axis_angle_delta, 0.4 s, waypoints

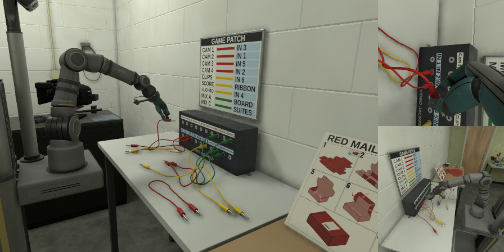R 532 72 187, 16 -50 -85, 84 53 -15, 4, tips 13 28 104, 13 50 106, 6 38 53. Base. Camera -21 -1065 459, 50 83 -24, 86 -51 1

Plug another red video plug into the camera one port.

position: 1.9 3.1 0.7; rotation: -0.05 -0.07 1.00 24.1; gripper: 0.0; thumb: 0.1 0.9 -0.3; index: 0.1 -1.0 -0.4; middle: 0.0 0.0 0.0
base: 0.0 0.0 0.0
